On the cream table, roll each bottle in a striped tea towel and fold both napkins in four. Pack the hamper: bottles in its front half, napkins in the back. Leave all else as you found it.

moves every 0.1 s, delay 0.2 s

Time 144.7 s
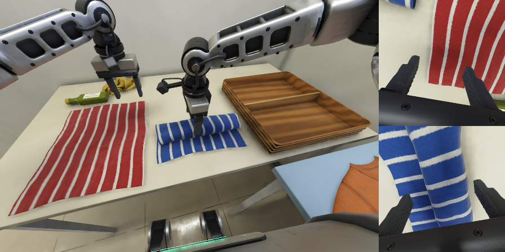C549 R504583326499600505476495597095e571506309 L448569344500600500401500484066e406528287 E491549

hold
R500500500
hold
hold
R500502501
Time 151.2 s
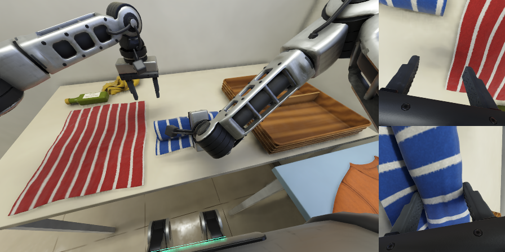C549 R503589327481560578486420558059e563513312 L466572346500600500402500481066e420529294 E491549

R500502500507500501500 L532505503
R500502500504500501500 L532505503501499500500
R500501501502500501500 L532505503501498500500
L531505503500498500500
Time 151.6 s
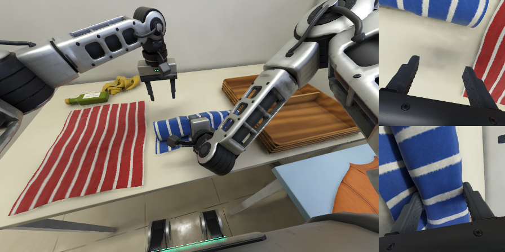C549 R503589327479548585488412547059e559517313 L480574347500600500402500479066e431529297 E491549

L530508502
L528512499500499500500
L521519493
L513524489
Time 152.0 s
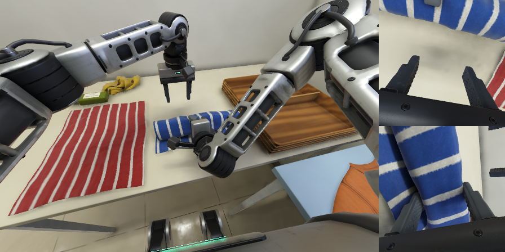C549 R503589327479547586489412545059e559517313 L494577348499600500403499477066e443530298 E491549

L506524489
L503521490
L502515492
L501510495
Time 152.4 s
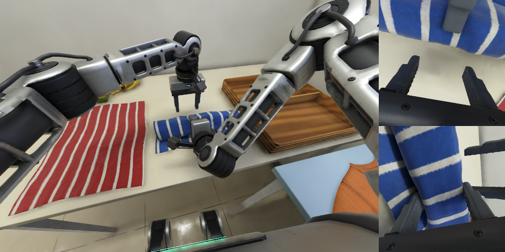C549 R503589327479547586489412545059e559517313 L499587344499600500403499476066e443536298 E491549

L501505496
L501502496
L501500495
L501500494
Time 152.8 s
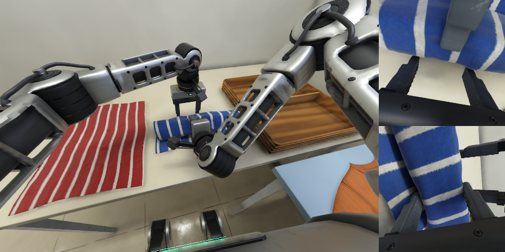C549 R503589327479547586489412545059e559517313 L500591341499600500403499476066e442537298 E491549

L502500494
L501500496
L501500498500500500497
R500501501 L501500498500500499509
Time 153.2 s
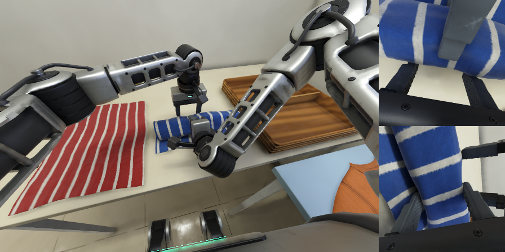C549 R503590327479547586489412546059e559517313 L500591339499600501403499476066e441538298 E491549

hold
L500501499
hold
hold
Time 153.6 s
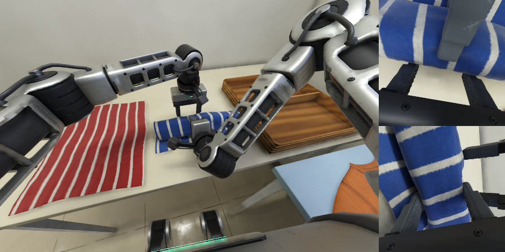C549 R503590327479547586489412546058e559518314 L500591338500600501403500476065e440538298 E491549

hold
R500500502500500500510
R500500502500500500505
R500503500
hold
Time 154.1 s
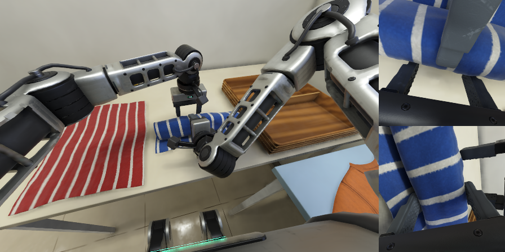C549 R503589327479547586489412546064e559517314 L500591338500600501403500476065e440538298 E491549

R500500499
R501498498
R501496496
R502495494 L500499499
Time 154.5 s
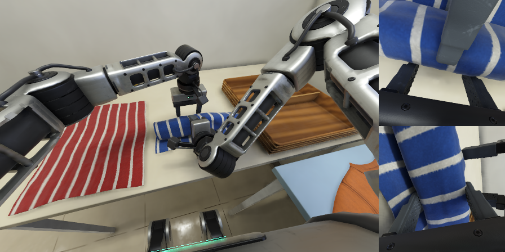C549 R503589327479547586489412546064e559517313 L500591338500600500403500476065e440538298 E491549

R501495494500500500503 L501499498
R501495494 L501499497
R501495494500500500503 L501498496
R501496494 L501498496
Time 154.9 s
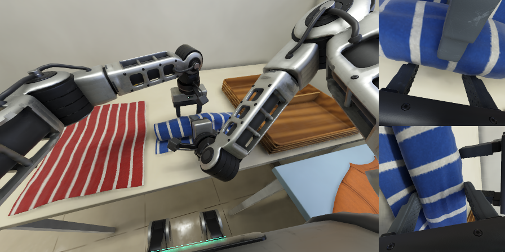C549 R504587324479547586489412546067e559516313 L500591337500600501403500476065e440538298 E491549

R501497495 L501498495
R501498498 L502498494
L502498494
R500499501501500500500 L502499494
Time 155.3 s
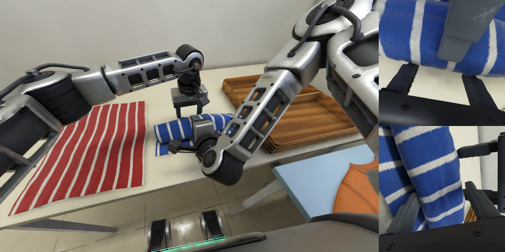C549 R505586322479548585489412546069e559516313 L501590335500600501403500476065e439537298 E491549

L502500493
L502500493499500500500
hold
L502501495
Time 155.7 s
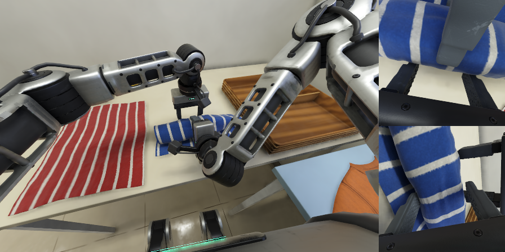C549 R505586321479548585488412547070e559516313 L501589334500600501403500476065e438537298 E491549

L501500498
L500499503
L498496510
L495491517
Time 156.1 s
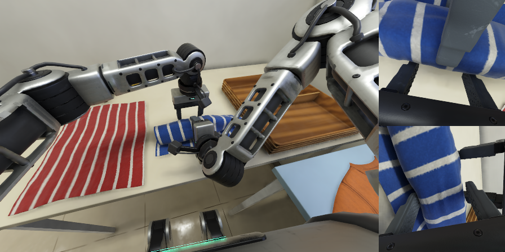C549 R505586322479548585488412547069e559516313 L501589334500600500403500476065e439537298 E491549

L491486522
L486482524
L482480524
L480478524
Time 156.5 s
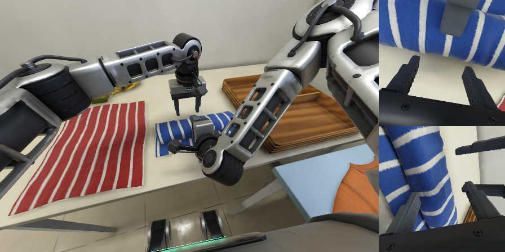C549 R505586322479547586489412546068e559516313 L497583343500600500403500476065e441533298 E491549

R500500500499500499500 L476480518
R500499499497500499500 L471484508500502501500
R500497498495500499504 L466488499500503500500
R501496497493500498500 L465491493501504500500
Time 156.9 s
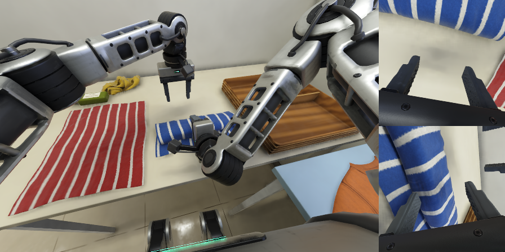C549 R505586322479549585488413547068e560515313 L487574350500600500403500477065e438528298 E491549

R501495497490500497504 L464494490501504500500
R501495496487500497500 L465495489500504500500
R501494496486500497504e516480491 L465495489499504500500
R501493496487500497500 L465494489499504500500
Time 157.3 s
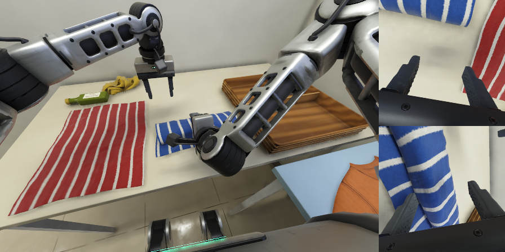C549 R505584321481562577485421560076e566510311 L471571346500600501401500483065e422528294 E491549

R501494497487500497503 L464494489500504500500
R501495498486500496500 L464494489500503501500
R500496500486500496500 L467494490499503501500
R499497500486500497500 L472495491499503500500
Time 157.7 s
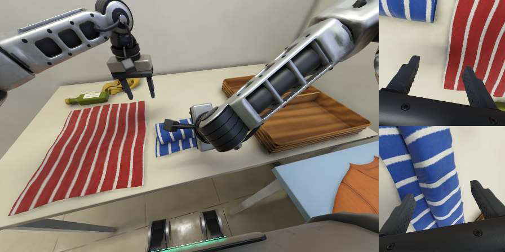C549 R505581319485577562481436575083e572503307 L455569341500600501401500489065e408528288 E491549

R500498502486500497504 L478497493500503500500
R500498503487500497500 L484498495
R499499504487500497500 L491499498
R499500504486500496500 L497499499
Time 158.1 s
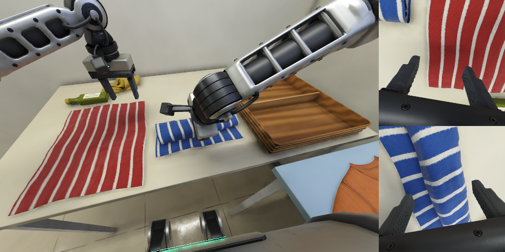C549 R505580320489589545479454586087e576501305 L445567338500600501400500493065e401527283 E491549

R499500505486500496500
R499499505486500497500e497502502 L500500500
R499500505487500497503
R499500505487500496500
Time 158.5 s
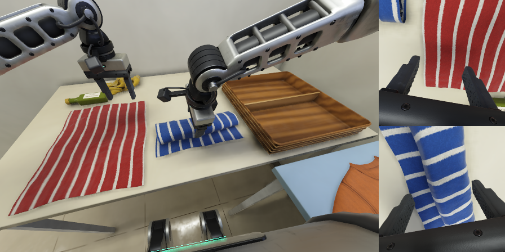C549 R505580322494597525477474594087e576502306 L444567338500600501400500493065e400527283 E491549

R499500504487500496500
R499499504489500498500
R499499503492500498500
R499499502494500498500
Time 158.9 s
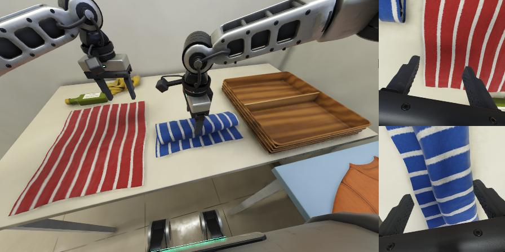C549 R504580324498600506476494597090e573505308 L444567338499600501400500493065e400527283 E491549

R499500501496500499500
hold
hold
R502502502
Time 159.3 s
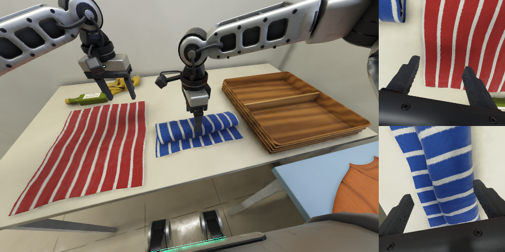C549 R504580325500600499476501597090e572506309 L444567338499600500400500493065e400527283 E491549

R503504504500500500503
R504506506
R505508508
R506511510
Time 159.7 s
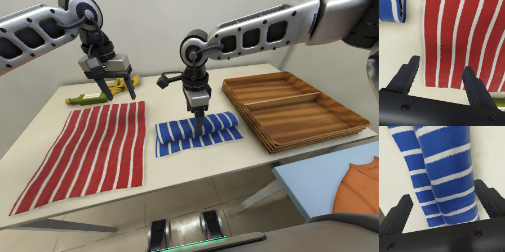C549 R505581326500600499476501597093e572507309 L444567338499600500400500493065e400527283 E491549

R506513511501500500503
R505515508
R503517505
R501516502
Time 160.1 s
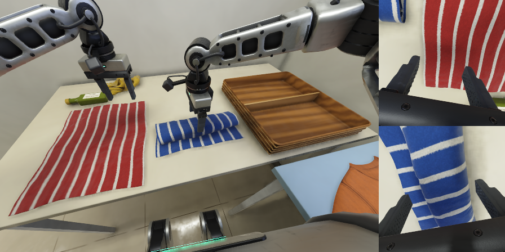C549 R507587330500600500476500597096e573511310 L444567338499600501400500493065e400527283 E491549

R500514500
R500510500
R500506500
R500503500
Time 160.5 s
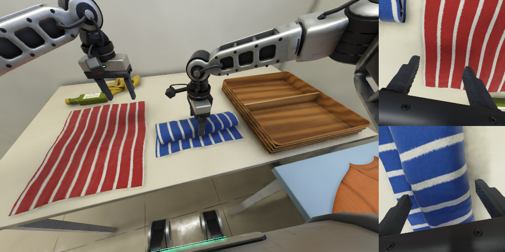C549 R508593331500600500476500597096e573514311 L444567338499600501400500493065e400527283 E491549

hold
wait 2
R500500500500500500491
hold
hold
